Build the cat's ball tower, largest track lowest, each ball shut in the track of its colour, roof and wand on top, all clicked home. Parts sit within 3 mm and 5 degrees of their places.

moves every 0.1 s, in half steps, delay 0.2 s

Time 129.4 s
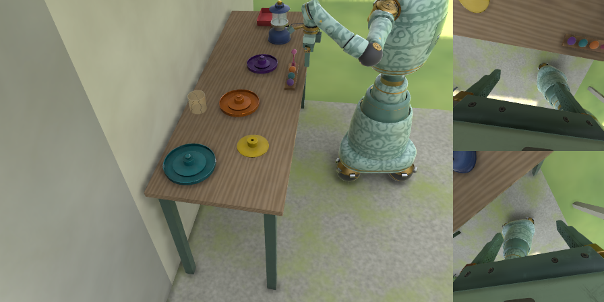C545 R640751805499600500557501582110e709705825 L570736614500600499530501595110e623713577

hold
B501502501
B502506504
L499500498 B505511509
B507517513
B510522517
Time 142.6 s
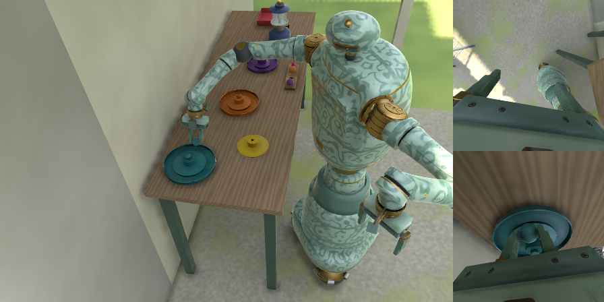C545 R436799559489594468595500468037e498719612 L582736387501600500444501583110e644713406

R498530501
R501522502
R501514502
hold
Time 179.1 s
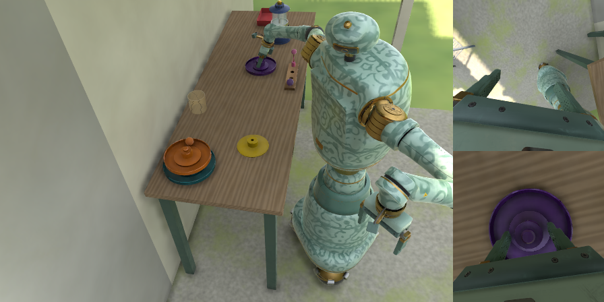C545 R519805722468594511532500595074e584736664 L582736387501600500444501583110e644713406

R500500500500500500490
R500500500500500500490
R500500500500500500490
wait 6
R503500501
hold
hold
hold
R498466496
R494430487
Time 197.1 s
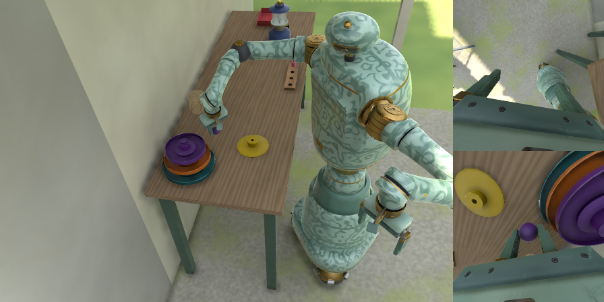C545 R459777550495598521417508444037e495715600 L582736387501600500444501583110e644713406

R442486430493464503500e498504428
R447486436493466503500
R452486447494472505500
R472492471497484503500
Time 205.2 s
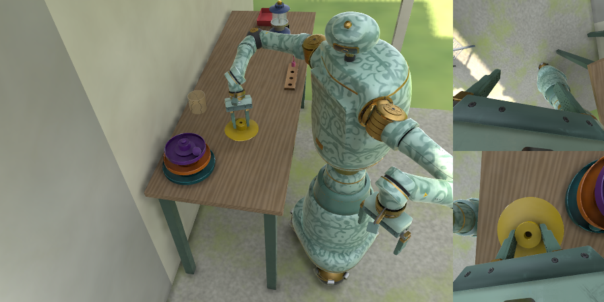C545 R486772553502594466400501495047e511719639 L582736387501600500444501583110e644713406

R406472463501528502500
R406474463501528502500
R406476463499528503500
R406476463499526503500
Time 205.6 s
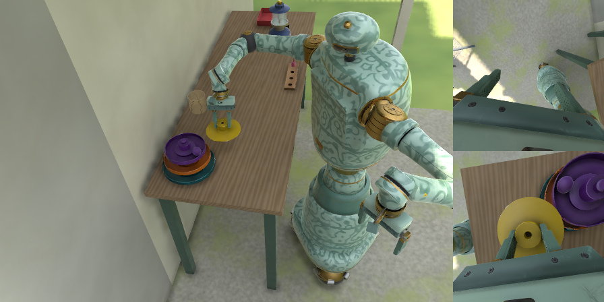C545 R468766546496594466401501514047e505717630 L582736387501600500444501583110e644713406

R405476464501526502500
R405476464501528502500e473480422
R406480463500526504500e477480416
R410488466500526504500
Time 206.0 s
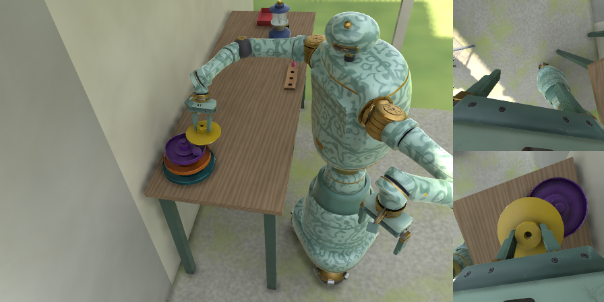C545 R445760537489594468407502537047e496713610 L582736387501600500444501583110e644713406

R429508475501526502500
R454526486501524502500
R478522495502516504500
hold
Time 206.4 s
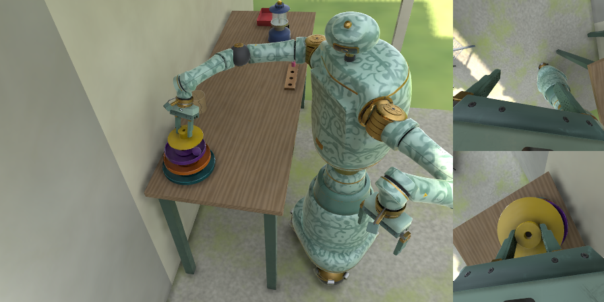C545 R429761531483594471416501554047e494713594 L582736387501600500444501583110e644713406

hold
hold
hold
hold
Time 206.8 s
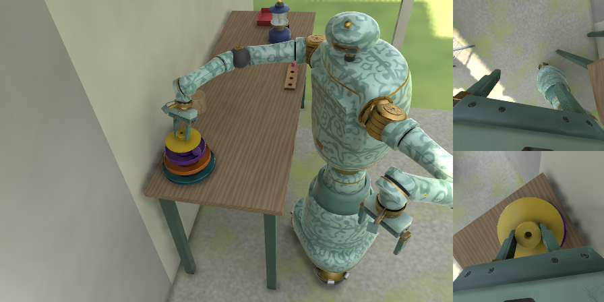C545 R429762531481594472417500556047e494713593 L582736387501600500444501583110e644713406

R498504514
R495510527
R495512528
R497514523
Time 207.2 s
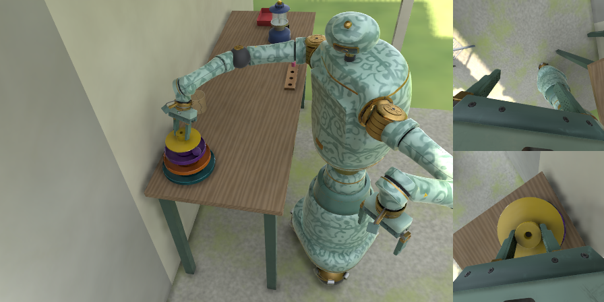C545 R428763533481594472417500556047e494714595 L582736387501600500444501583110e644713406

R500516513
R500520504
R500520500
R500518500
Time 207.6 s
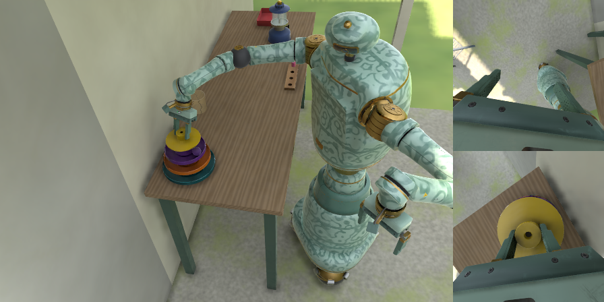C545 R427767537481594472417500556047e494716597 L582736387501600500444501583110e644713406

R501514502
R503510501
R503506501
hold
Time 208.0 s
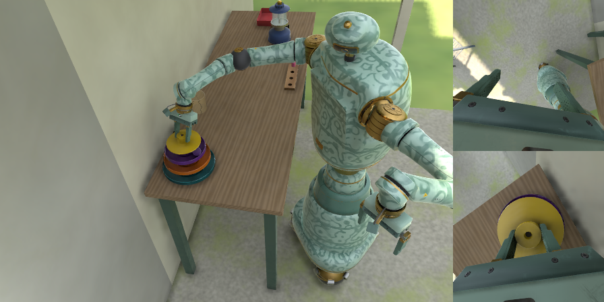C545 R427770536481594471417500556047e495718597 L582736387501600500444501583110e644713406

hold
R501512502
R501518502
R501524502
R501528502
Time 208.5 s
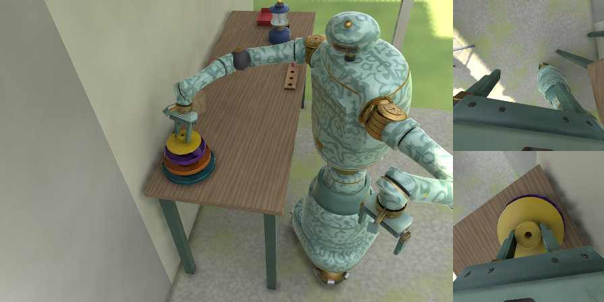C545 R427770536481594471417500556047e494718597 L582736387501600500444501583110e644713406

R501528502
hold
R503528501502500499500
hold
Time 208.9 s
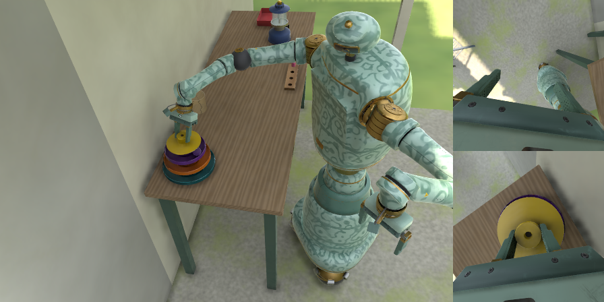C545 R427771536480594470417500556047e495718597 L583736387501600500444501583110e644713406

R503526501
R501516502502500499500
R501506502500500500500
R501498502
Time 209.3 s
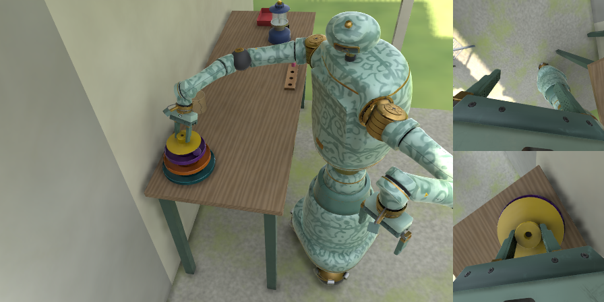C545 R427771536480593470417500556047e495719597 L582736387501600500444501583110e644713406

R500494500
hold
hold
R501494502500500500523
hold
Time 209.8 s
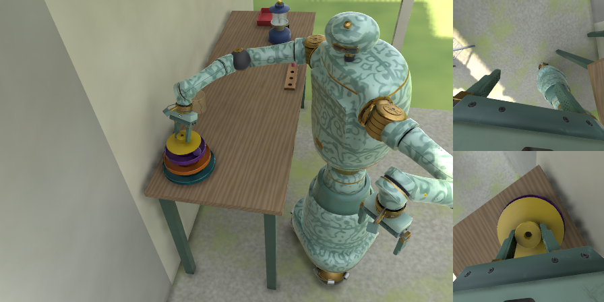C545 R427770536481593470417501556047e495718598 L582736387501600500444501583110e644713406

hold
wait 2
R500500500
hold
hold
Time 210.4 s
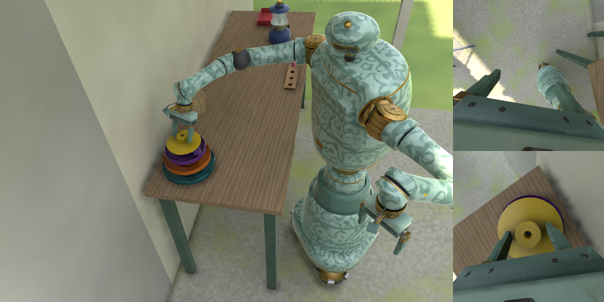C545 R427770537481593470417501556070e495718598 L582736387501600500444501583110e644713406

hold
hold
R502500499
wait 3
R509474511503502497500
R521452526506502495500
R541468552509502491500e508472556
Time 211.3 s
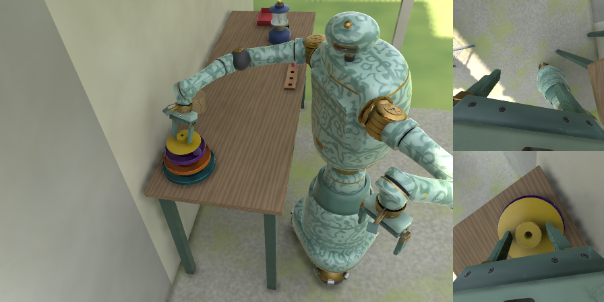C545 R428768537481594471417501556070e495717598 L582736387501600500444501583110e644713406

R561500576511502491500e515484581
R568516588512504488500
R569518589512504488475
R570520587512502488500
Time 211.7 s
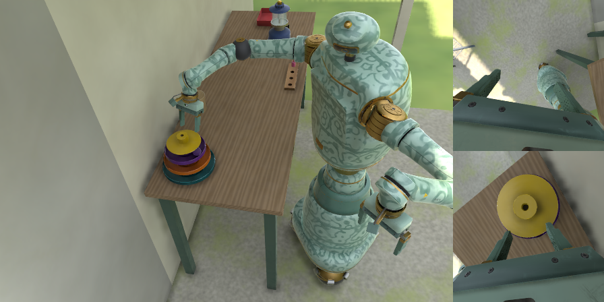C545 R437765549485596478418501558070e496713609 L582736387501600500444501583110e644713406

R570520587512502488500
R571520589513504485500
R571520589513504485500
R570518587514502487500
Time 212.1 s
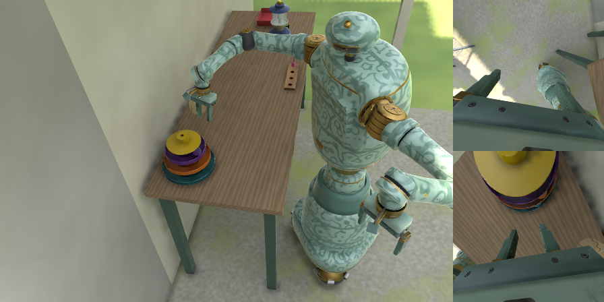C545 R454770571494599488420502561045e505713631 L582736387501600500444501583110e644713406

R570518587514502487500
R570518587512504488500
R570520587512504488500
R570518587514502487500
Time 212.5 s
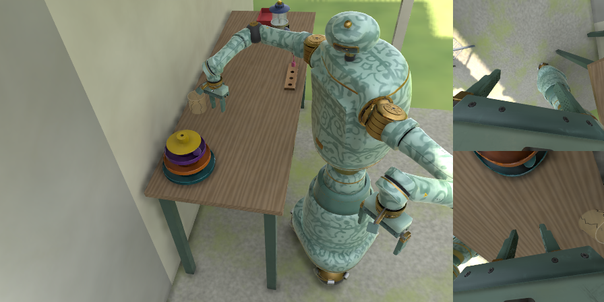C545 R469774589502600498422503563045e516713645 L582736387501600500444501583110e644713406

R571518589513502485500
R571518589513504485500
R571518589512504488500
R570518587512504488500
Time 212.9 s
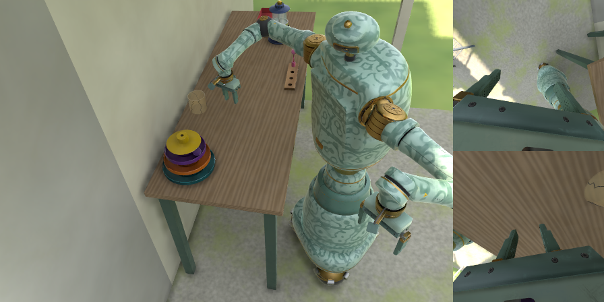C545 R484778608511599507424504565045e528713655 L582736387501600500444501583110e644713406

R570518587514504487500
R570518587514502487500
R570516587514502487500
R569516585512504488500
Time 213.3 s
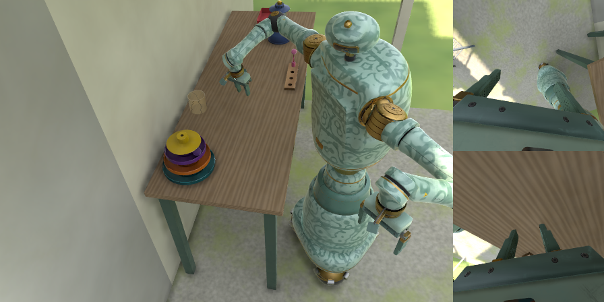C545 R499782627520597516426504567045e543712663 L582736387501600500444501583110e644713406

R568516588513504490500e568500520
R568516586513502490500
R569516585512502488500
R569516585514504487500
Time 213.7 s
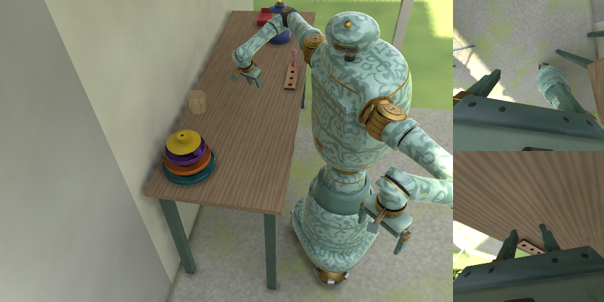C545 R514786646528593524428504569045e558712668 L582736387501600500444501583110e644713406

R568516586515504489500e553496505
R569516585515502489500e556498503
R569514585513502490500e548496500
R568514586512502488500e546496499
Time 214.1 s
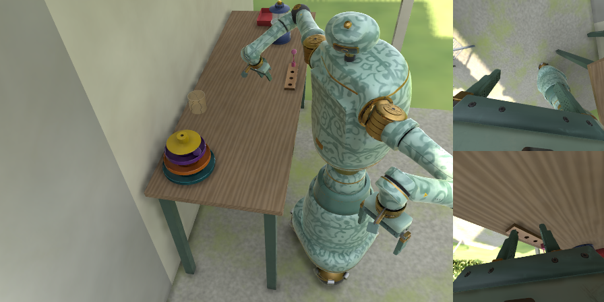C545 R529789665536587532430503571045e570710669 L582736387501600500444501583110e644713406

R568514586512504488500e543498498
R567514584513504490500e536498497
R567516584513502490500e531500497
R566514582513502490500e527502497
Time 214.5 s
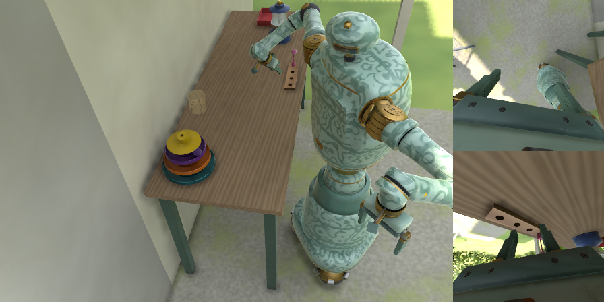C545 R544793684545581538432502573045e580709668 L582736387501600500444501583110e644713406

R566514582513502490500e523504496
R561512576513502490500e516506497
R551510565511502491500e510506498
R528506538
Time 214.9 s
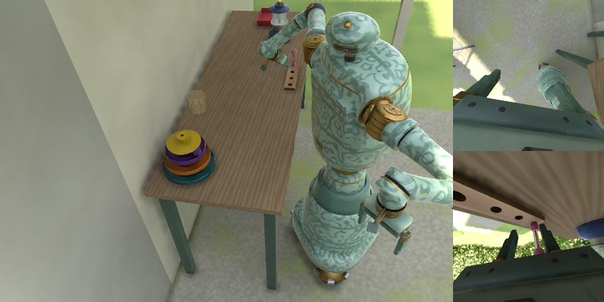C545 R558796702552573545434501575045e585710668 L582736387501600500444501583110e644713406

R508502512
hold
hold
hold
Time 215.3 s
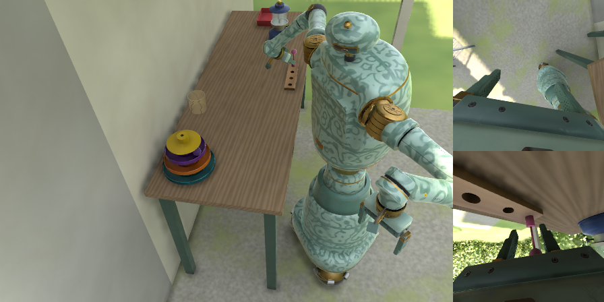C545 R562797706554571546434501575045e586711668 L582736387501600500444501583110e644713406

hold
hold
hold
R498500501
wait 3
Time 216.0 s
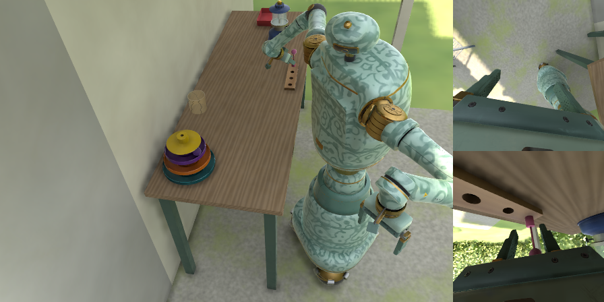C545 R562797707553571546434501575045e585711668 L582736387501600500444501583110e644713406

R509510509
R518522520
R522526525
R523526522
R519524518
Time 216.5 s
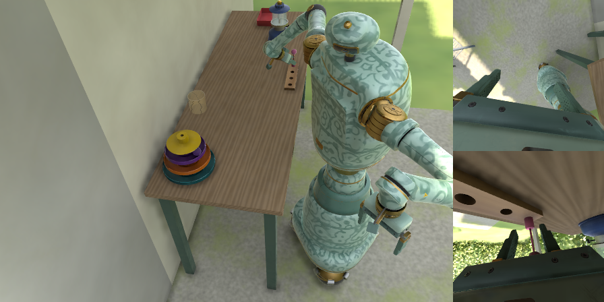C545 R564801709554571546434501575045e585712668 L582736387501600500444501583110e644713406

R514518511503500501500e504512498
R508510507
R504504505
hold
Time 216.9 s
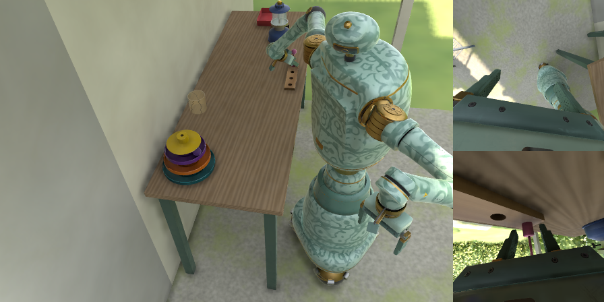C545 R568805713554570547434500575045e585715668 L582736387501600500444501583110e644713406

hold
R502500499498500501460
R502500499500500500460
R500500500500500500460
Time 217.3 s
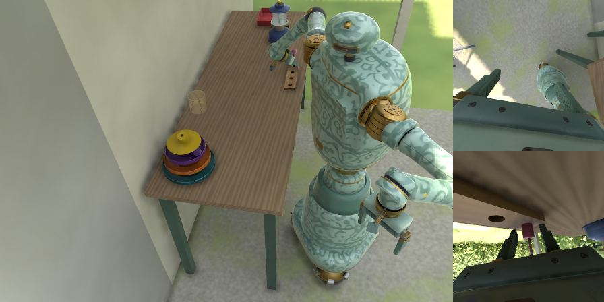C545 R568806713553571546434500575045e585715668 L582736387501600500444501583110e644713406

R500500500500500500479
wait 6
R503500501
hold
hold
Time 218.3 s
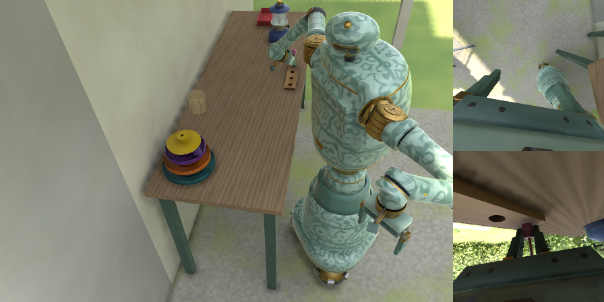C545 R568806713553571547434500575020e585715668 L582736387501600500444501583110e644713406

hold
R500478500
R497456497500496500500
R483454481500486500500e528476494
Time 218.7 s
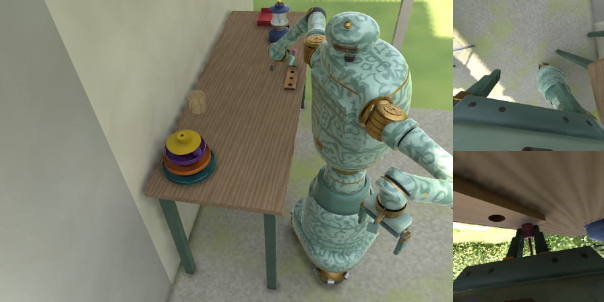C545 R568804713553571547434500575020e586714668 L582736387501600500444501583110e644713406

R463462462500474500500e522480495
R443470442500468500500e505482498
R432476428499466498500e490486502
R426478419499466498500e480494505
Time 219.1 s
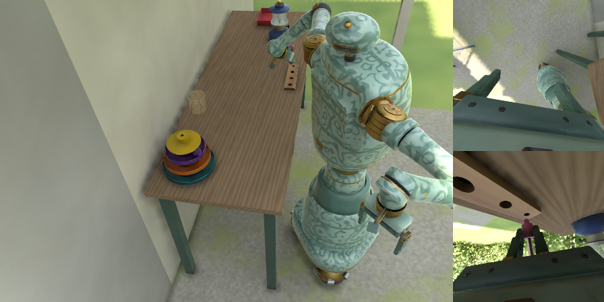C545 R561795705544571555422499563020e590709667 L582736387501600500444501583110e644713406

R423480418500464500500
R423480418500464500500
R423480417500464500500e455502507
R423480417500462500500e452508506
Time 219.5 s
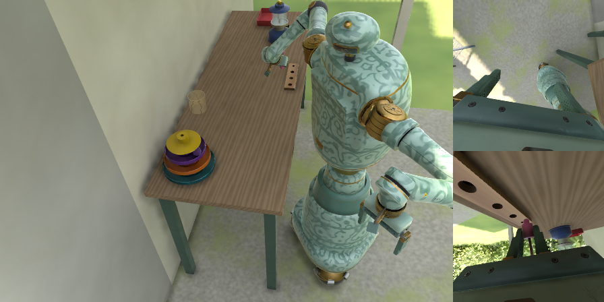C545 R545790688528571565408500540020e584707668 L582736387501600500444501583110e644713406

R423480418500462500500e443508504
R425480418500464500500e435510503
R424480416498464501500e428514497
R425480418498464501500e427514494
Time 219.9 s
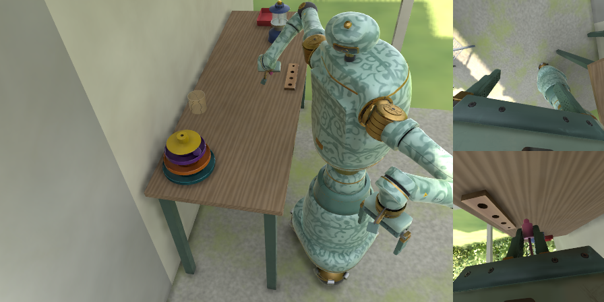C545 R528786669509570571401500513020e571709669 L582736387501600500444501583110e644713406

R425480418500464500500e421516490
R424480416500464500500e418518484
R424478416500464500500
R424478414500462500500
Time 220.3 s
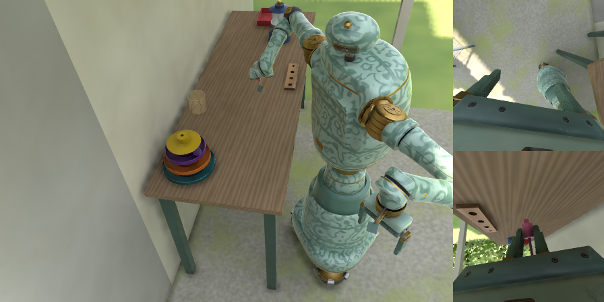C545 R511781651490571570401500485020e554712667 L582736387501600500444501583110e644713406

R424480414500464500500
R424480414498464501500
R425478413498462501500
R428478414500462500500
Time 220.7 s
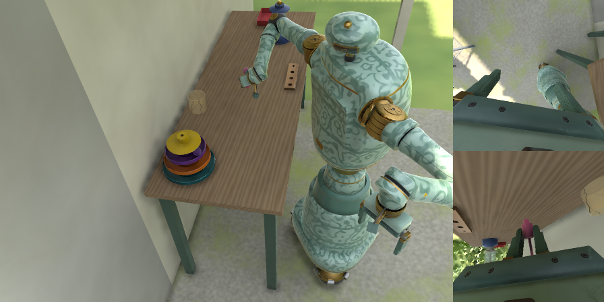C545 R494777632471571564409500458020e536715660 L582736387501600500444501583110e644713406

R427480412500464500500e434500455
R425480411498464501500e440496455
R425478413498462501500
R427478412500462500500
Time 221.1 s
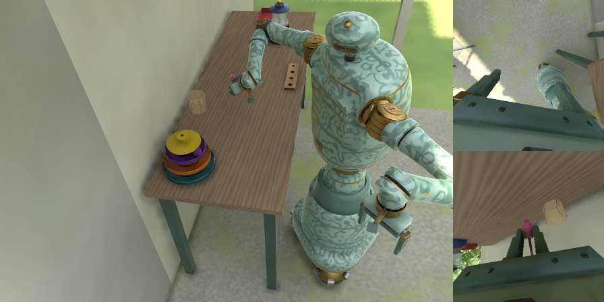C545 R478772612454571554424500435020e522716650 L582736387501600500444501583110e644713406

R426478410500462500500
R426478410498462501500
R426478410498462501500
R429478411499462503500
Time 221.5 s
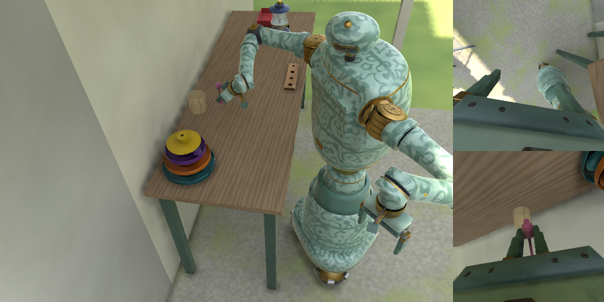C545 R464768595443571541442501418020e514716643 L582736387501600500444501583110e644713406

R428478410499462503500
R428480410498462501500
R429480411498462501500e473494455
R430478413498462501500
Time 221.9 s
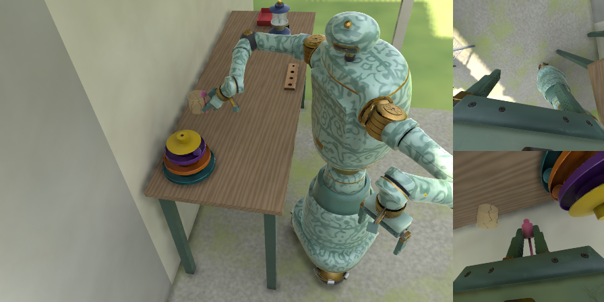C545 R446763572433571521471501404020e504717629 L582736387501600500444501583110e644713406

R429478411498462501500
R428478410499462503500
R429478411499462503500
R437480419498466501500
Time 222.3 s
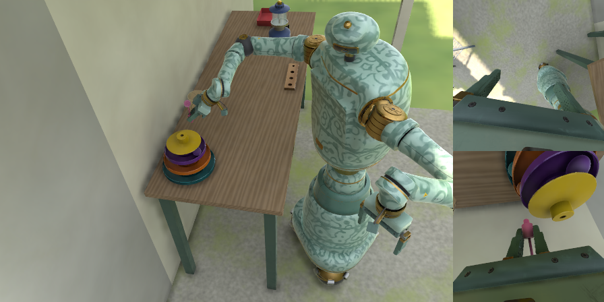C545 R431758552430571502498500400020e499716617 L582736387501600500444501583110e644713406

R445482433498470501500
R467488462499482503500
hold
hold
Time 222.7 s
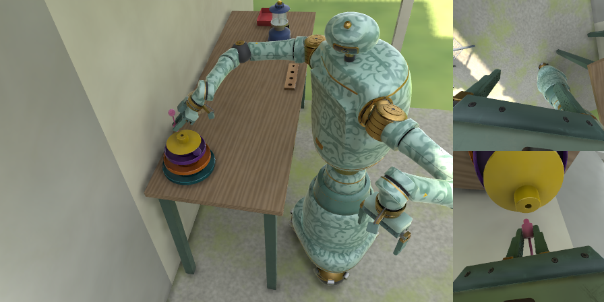C545 R420755537431571487519500402020e496716607 L582736387501600500444501583110e644713406

hold
hold
hold
hold
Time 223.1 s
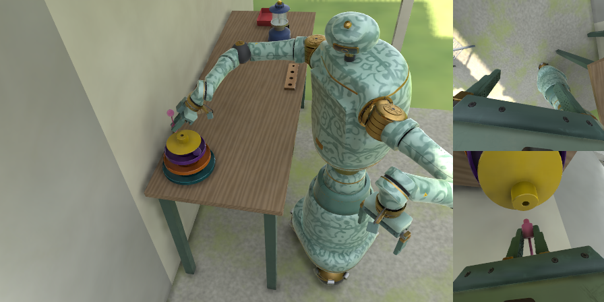C545 R420755538430570486519500402020e496716607 L582736387501600500444501583110e644713406

R499498503
hold
hold
hold
R514504498
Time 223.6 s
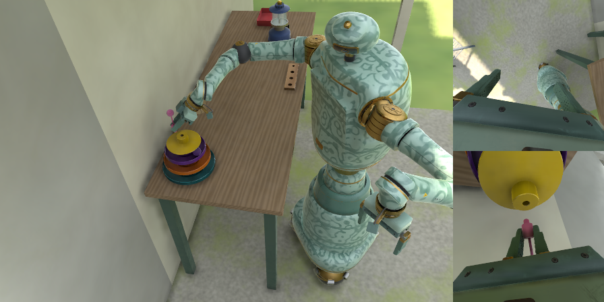C545 R420755538430571486519500402020e496716607 L582736387501600500444501583110e644713406

R527510497
R530512498
R523512498
R514518498
